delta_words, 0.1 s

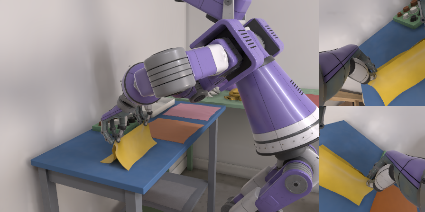R -73 391 1135, 0 100 0, -92 0 40, 1, tips 16 38 123, 21 53 126, 4 55 125, -12 49 122. L -156 391 966, 0 100 0, 88 0 -48, 0, tips 15 -43 123, 22 -54 126, 4 -57 124, -12 -51 122. Base. Camera 484, -1 27 96, 100 2 0

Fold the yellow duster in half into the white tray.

R left 5 up 13 away 12 tipaway 0 close 1t500511496i499492497m499497499r500501500 L left 5 up 12 away 12t501490496i498510496m500500500r500499500 B500500500
